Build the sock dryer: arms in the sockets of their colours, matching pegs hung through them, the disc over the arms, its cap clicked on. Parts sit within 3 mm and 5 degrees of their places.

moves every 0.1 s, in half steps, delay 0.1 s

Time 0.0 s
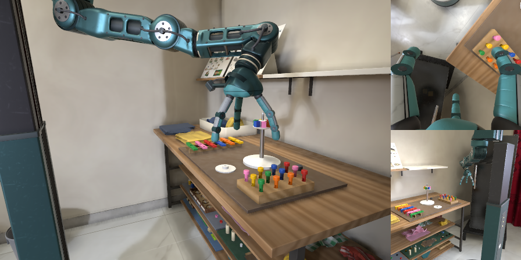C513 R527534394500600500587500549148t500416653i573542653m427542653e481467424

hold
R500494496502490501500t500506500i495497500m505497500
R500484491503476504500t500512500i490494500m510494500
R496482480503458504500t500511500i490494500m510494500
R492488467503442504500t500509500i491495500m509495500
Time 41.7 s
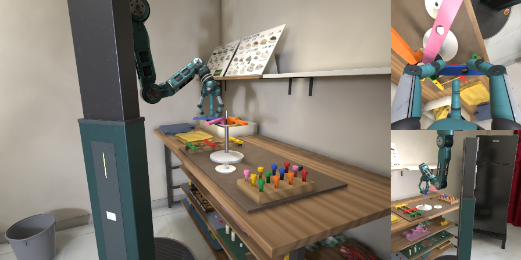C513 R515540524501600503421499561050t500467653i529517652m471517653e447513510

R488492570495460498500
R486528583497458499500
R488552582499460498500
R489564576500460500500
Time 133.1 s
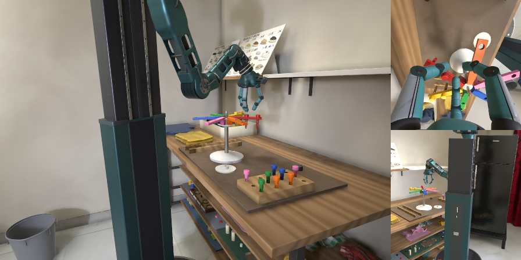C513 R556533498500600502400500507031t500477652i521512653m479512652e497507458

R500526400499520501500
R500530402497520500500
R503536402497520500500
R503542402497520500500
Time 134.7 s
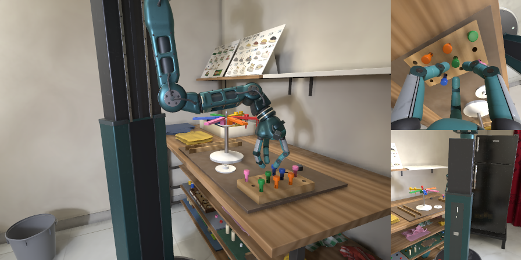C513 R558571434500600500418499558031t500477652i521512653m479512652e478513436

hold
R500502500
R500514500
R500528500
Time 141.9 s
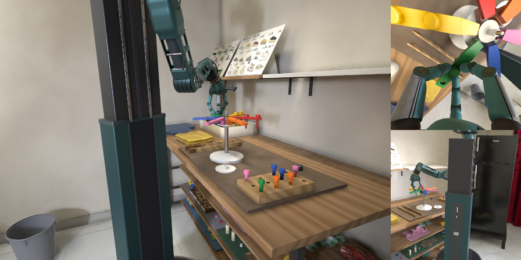C513 R525541544499600497413498451027t500478652i518510651m481511652e489500478

R500496500i506504502m498501501
R501478499t500499500i506503502
R503456491501504499500i502501501
R508450460504518499500i498499500
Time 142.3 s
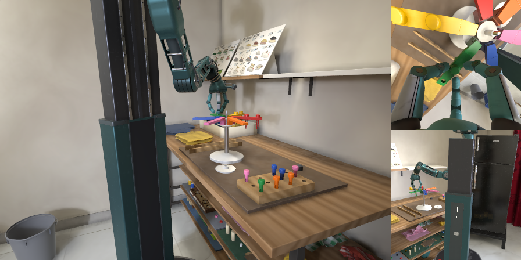C513 R526536544500600497412498452035t500476652i524514653m478512653e489500478

R515458422506532500500
R517474399504534501500
R520488391503532500500
R521500389500530500500
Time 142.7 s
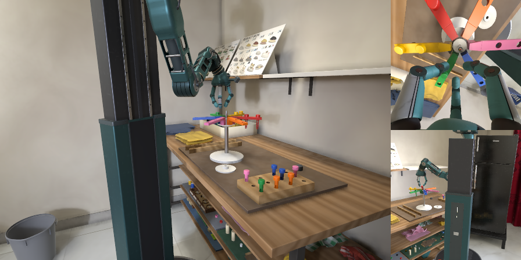C513 R529530527500600501404500471033t500476652i522513653m479512653e489504471

R521510392499528501500
R520516394497526503500
R518520392497526503500
R520522394497526500500
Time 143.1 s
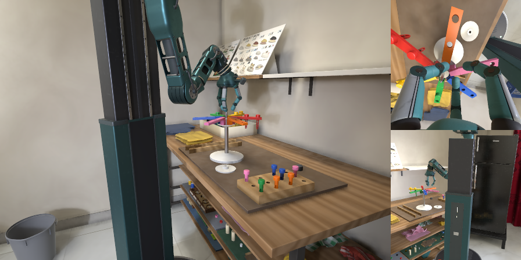C513 R534533500498600501400498494033t500476652i522512653m479512653e485510453

R520526394497526500500
R518530395497526500500
R518532398497526500500
R520534399497526500500
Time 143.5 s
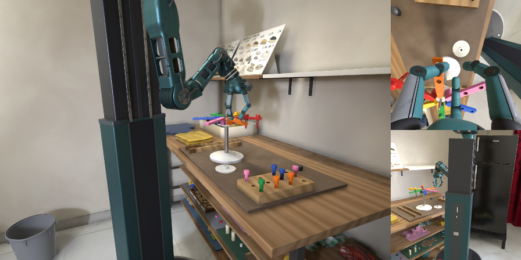C513 R538538480498600501401498512033t500476652i522512653m479512653e481512443

R518538401496526501500
R517540399496526501500
R517542399496526499500
R517546402497528497500
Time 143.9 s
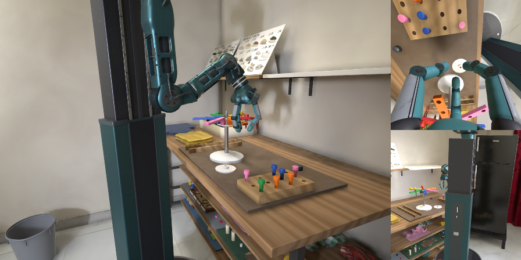C513 R542548455497600500406497534033t500476652i522512653m479512653e471513435

R517546402497528497500
R516548404497528497500
R516552406497530497500
R517558411497530497500
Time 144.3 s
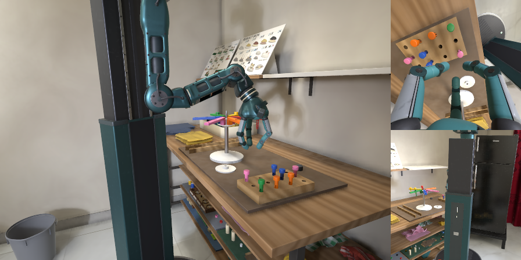C513 R545557436498600499414499551033t500476652i522512653m479512653e468513434

R516560418497530497500
R512554436500528497500
R507544459500522497500
R505526480500512497500
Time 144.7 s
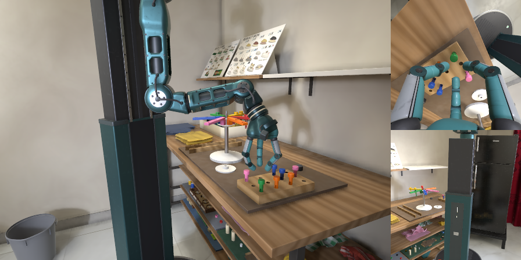C513 R548570419499600500429499570033t500476652i522512653m479512653e470513436

R503508494
hold
hold
R501514501
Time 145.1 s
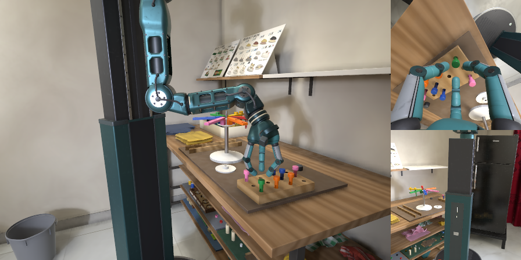C513 R548571418500600500430500571033t500476652i522512653m479512653e470513436

R500528500
R501532499
R501528499t500502500i497499500m503498500
R500518500t500504500i496497500m505497500
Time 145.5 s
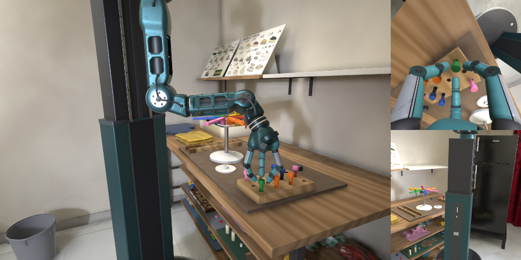C513 R548578418500600500430500571032t500476652i521512653m479512653e470513436

Rt500504500i495497500
R499502501t500504501i495497500m505497500
Rt500504501i495497500m504498500
Rt500501500i498499499m502499499
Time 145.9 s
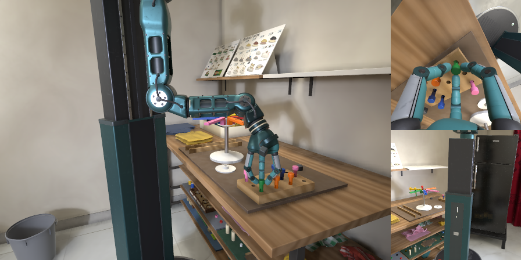C513 R548579419500600500430500571020t500481653i515509653m485509653e470513436

Rt500507497i491495496m509495496
Rt500512494i485491491m516491491
R500496500t500514493i483490490m517490490
R500478500
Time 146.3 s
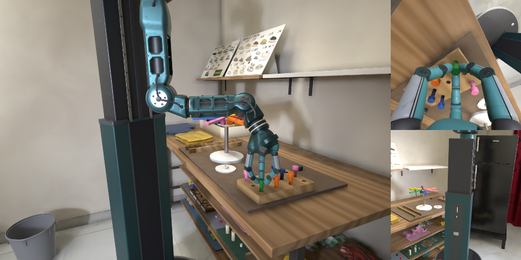C513 R548578419500600500430500571015t500483652i513508652m487508652e470513436

R499456501t500512494i485491491
R497436511499492501500
R495424526497482503500i484491491
R491424550499474504500
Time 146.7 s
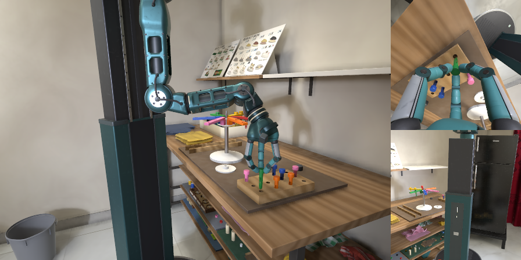C513 R547565421500600499425500566015t500483652i513508652m487508652e469513436

R485430569499470504500
R483438581500470506500
R481444585501472504500
R480446589503472503500
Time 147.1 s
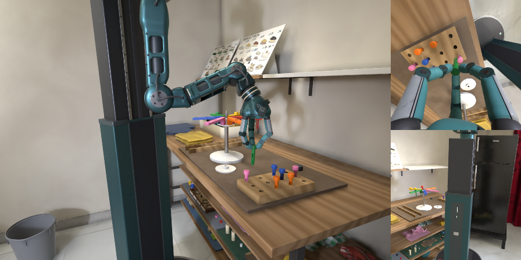C513 R544552436497600498414499550015t500483652i513508652m487508652e468513435

R480450589503472503500
R481452591501474504500
R481454594503474506500
R481456594504476504500
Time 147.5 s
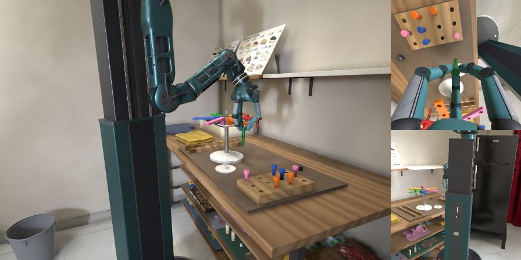C513 R539540458496600498404496529015t500483652i513508652m487508652e474513436

R481458594503476503500
R481460596503476503500
R480462598503476503500
R480464598503476500500
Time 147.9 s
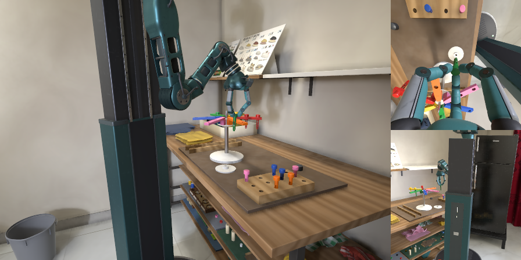C513 R535531479495600498401495511015t500483652i513508652m487508652e482512445

R480466598503478500500
R480470598503478500500
R482472599503478500500
R482474599503478500500
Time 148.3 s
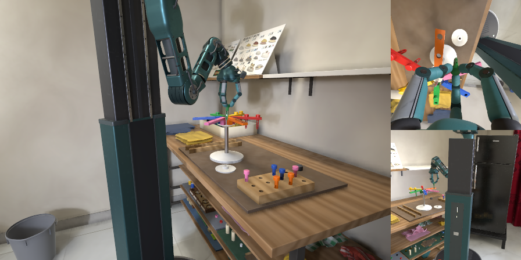C513 R530524501496600498400496494015t500483652i513508652m487508652e488509458

R482476599503476500500
R482480599503476497500
R482484602503476497500
R480488601501476499500
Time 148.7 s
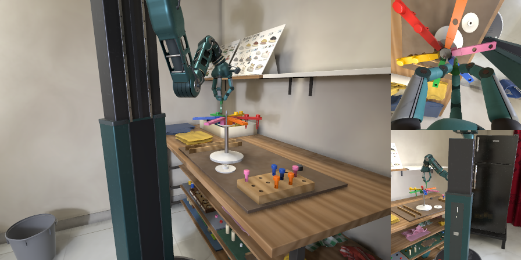C513 R526520523497600498403497476015t500483652i513508652m487508652e490503472

R482492602503476497500
R483498603503476497500
R483504601500474497500
R486514592499472496500
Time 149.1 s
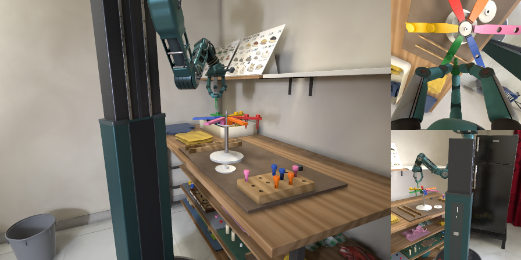C513 R522519546499600497409498458015t500483652i513508652m487508652e489495485

R488524581499472496500
R492528551499480499500
R496528524500488500500t500513494i485490491m515490491
R500518506501494499500i485490491m515490491
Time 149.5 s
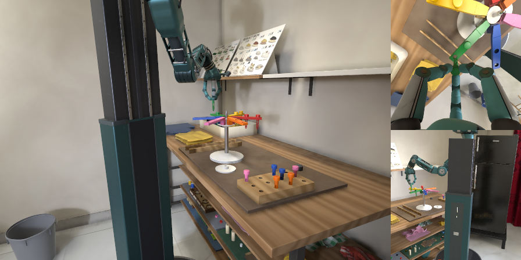C513 R520525558501600495417498444015t500483652i513508652m487508652e488491491

Ri485490491m515490491
Ri485490491m515490491
Rt500512494i485490491m515490491
R500502500i485490491m515490491
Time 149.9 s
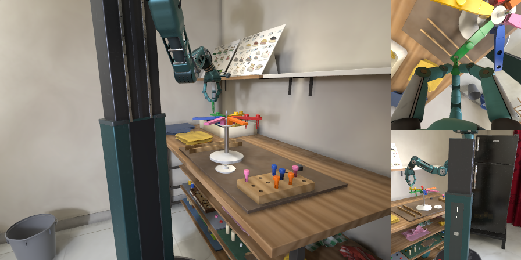C513 R520526558502600496418499443015t500483652i513508652m487508652e488491491

R500508497501500501500i485490491m515490491
R500514494i485490491m515490491
R500524494503500500500i485490491m515490491
R500534497i485490491m515490491
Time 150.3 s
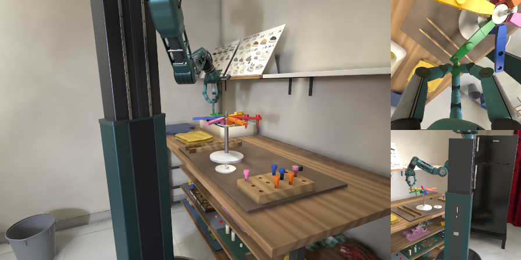C513 R520529557502600497418500443015t500483652i513508652m487508652e488493489

R500544497i485490491m515490491
R501550499i485490491m515490491
R500548500496500499500i485490491m515490491
R499546499493500499500i485489491m515489491
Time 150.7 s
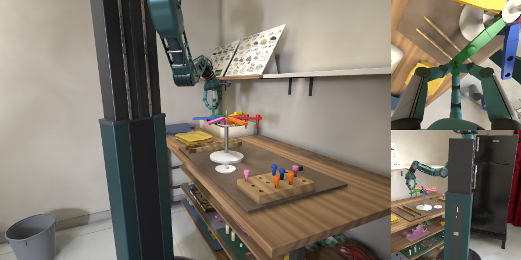C513 R520538557502600496418500443015t500484652i513508652m487508652e487494487

R500544500490500496500t500513494i485489491m516489491
R500540500490500496500i485489490m516489490
R499526499i485489490m516489490
R500516497497500500500i485489492m515489491
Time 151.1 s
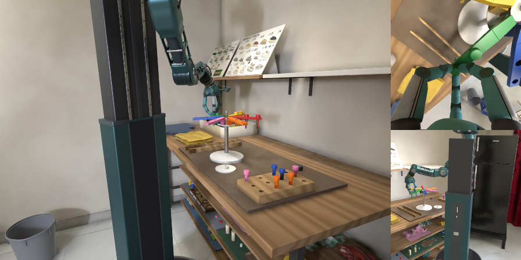C513 R520544558505600491418499443014t500483652i513508651m487507651e487493489

R501518496497500500500t500515493i483488490m517489490
R501520496t500516492i480489488m519489488
hold
hold
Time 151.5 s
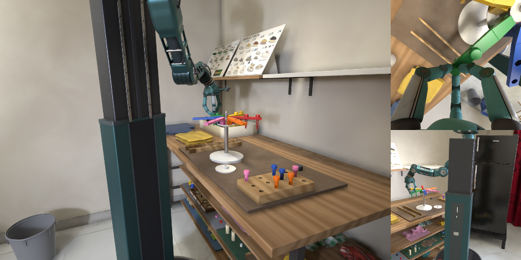C513 R520544558505599491418499443014t500484652i513508651m487507651e487492489

hold
hold
hold
Rm520488487
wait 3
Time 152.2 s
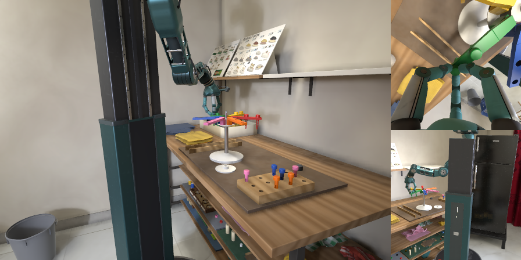C513 R520544558505599491418499443014t500483652i513507651m487507651e487492489

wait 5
R500518494
R500522494
hold
hold
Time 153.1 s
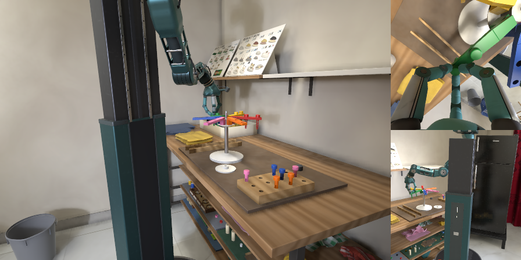C513 R520544558505599491418499443014t500483652i513507650m487507651e487493489

hold
hold
hold
hold
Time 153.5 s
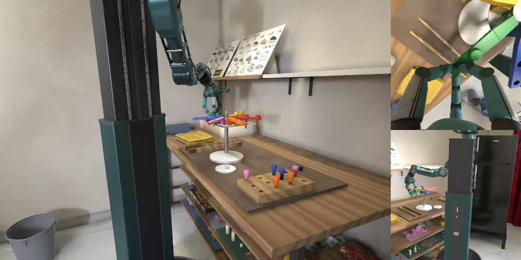C513 R520545558505599491418499443014t500483652i513507650m487507651e487493489

Rt500517491i480488488m521488487
hold
hold
hold
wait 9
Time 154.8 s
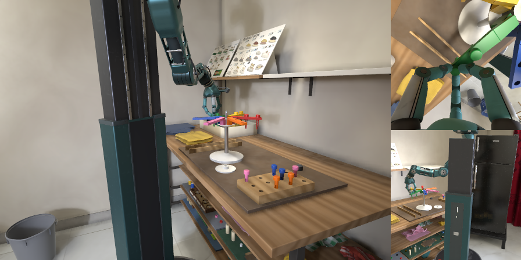C513 R520545558505599491418499443014t500483652i513507650m487507651e487493489

hold
Ri481489489
hold
R501508496
R501502496497500500500
R500496497
R500490497497500500500
R500494497497500500500
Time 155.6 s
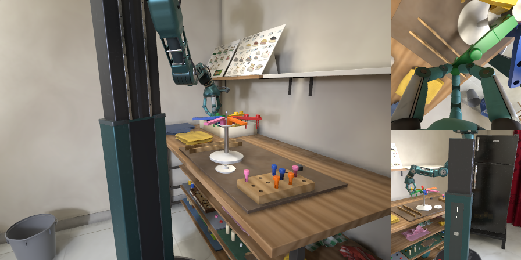C513 R520545557505599490418498443014t500483652i513507651m487507651e487492490

R501504499t500516492m520488487
R500514497
R500522497t500515493i481489489m519489488
R500526497
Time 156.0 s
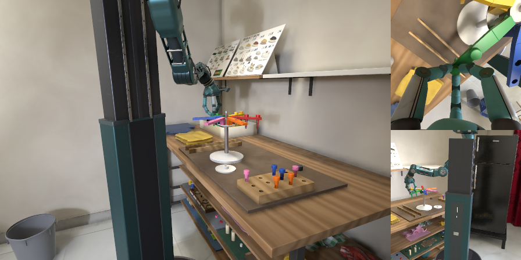C513 R520544557505599489418498443014t500483652i513507651m487507651e487492490

Rt500515492
hold
hold
hold
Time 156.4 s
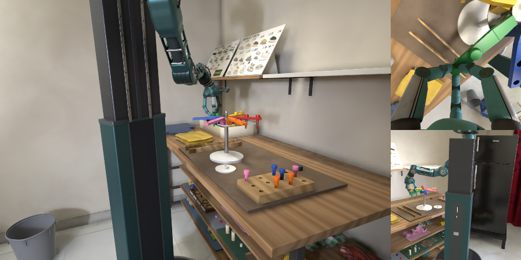C513 R520545557505599489418498443014t500483652i513507650m487507651e487492490

Rt500517491i480488488m521488487
hold
hold
hold
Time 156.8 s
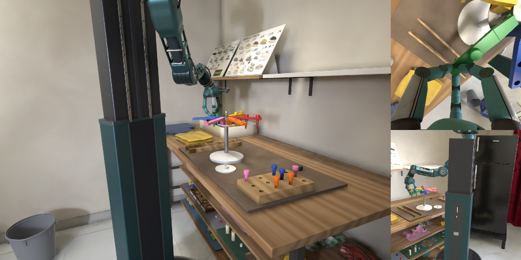C513 R520546557505599489418498443014t500483652i513507650m487507651e487492490

hold
hold
hold
hold
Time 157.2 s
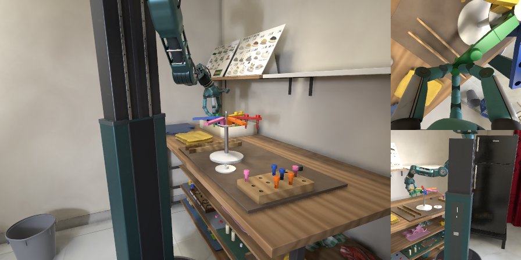C513 R520546557505599489418498443014t500483652i512507650m487507651e487492490

hold
hold
hold
hold
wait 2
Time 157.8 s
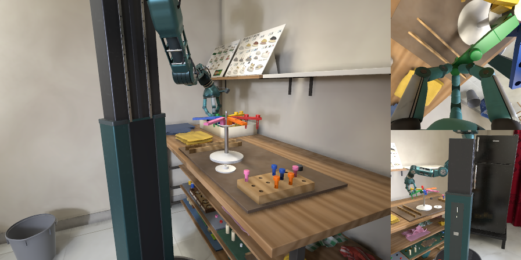C513 R520546557505599489418498443014t500483652i512507650m487507651e487492490

R501500496503502503500t500509496i490494495m511494494
R501488496509502506500t500501500i499500500m501500500
R503480494511500506500t500499500i501500500m499500500
R503478494513500504500t500499500i501501500m499501500
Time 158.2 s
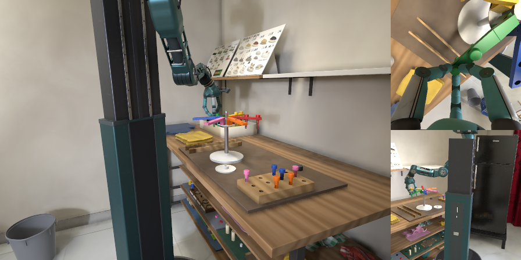C513 R520545557503600493418498443017t500482653i514508651m486508652e487494487

R500484497t500498499i501501499m499501499
R499494499t500498499i501501499m498501499
Rt500495500i505503500m494503500
Ri506503501m493504501
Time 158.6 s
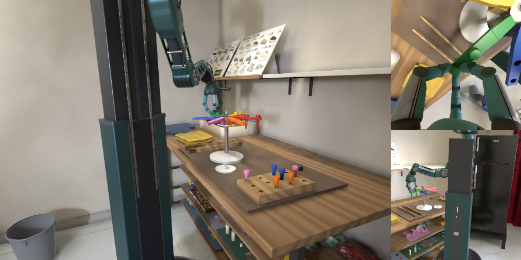C513 R520542556502600497418500443021t500480652i515509651m484509651e487495486

Rm495503501
Ri503502502
Ri503502502
Ri503502502
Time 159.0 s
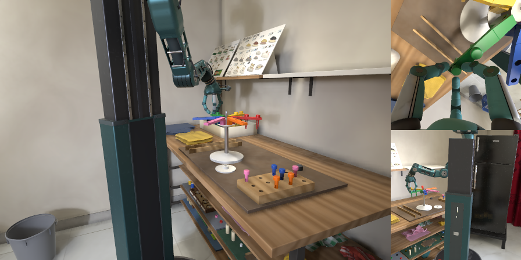C513 R520542557502600497418500443031t500476652i519511651m479512652e487495486

R499490499
R500470500i504502502
R508454483503508500500i501501500
R523452447504522501500i499500499
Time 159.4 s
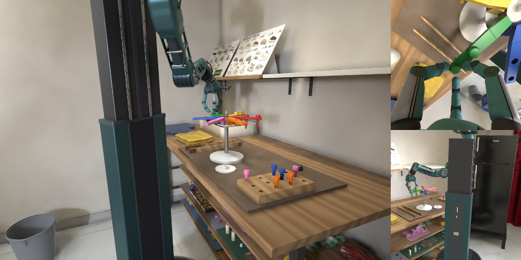C513 R521537556502600497417500444033t500476652i522513653m479512652e487495486

R536464420506530503500i499499499
R540476408503530503500
R541486403501526501500
R543492405501524501500
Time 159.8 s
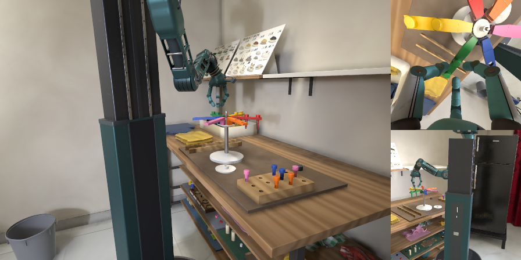C513 R528530539500600501407501463032t500476652i521512652m479512652e490502475

R543496405499524501500
R543500405499524501500
R543504405500524500500
R541506403500522500500
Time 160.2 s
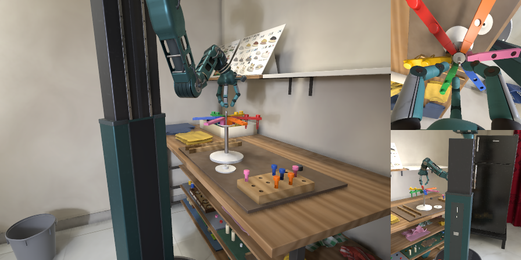C513 R537529518499600502402500480032t500476652i521512652m479512652e491506463

R541510403500522500500
R541514406497522500500
R541516406497524500500
R540520408499524499500
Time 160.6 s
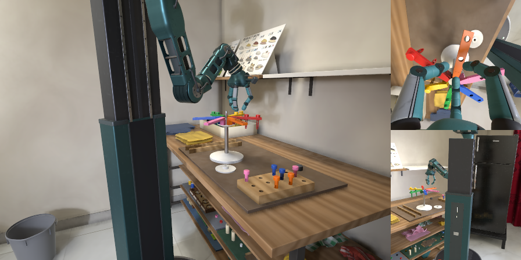C513 R547532497499600502400499497032t500476652i521512652m479512652e491509453

R540528408499522499500
R540534410497522500500
R538540412497524500500
R538544415499524499500
